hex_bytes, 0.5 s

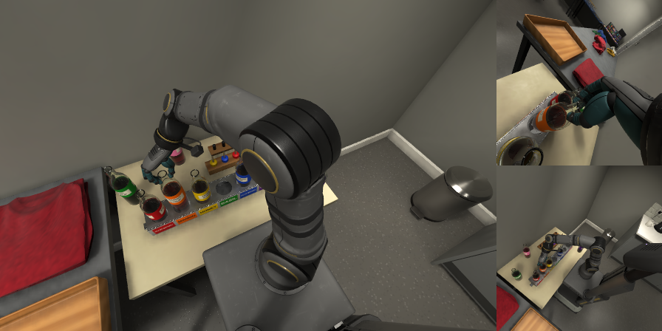R -228 498 299, 0 100 0, -86 0 -50, 18, tips 13 23 104, 18 54 105, 3 54 105. Base. Camera 733, 0 83 56, 100 0 0

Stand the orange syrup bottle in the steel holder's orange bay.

7FB801854800800800F5F800800800800800800800800800800800800
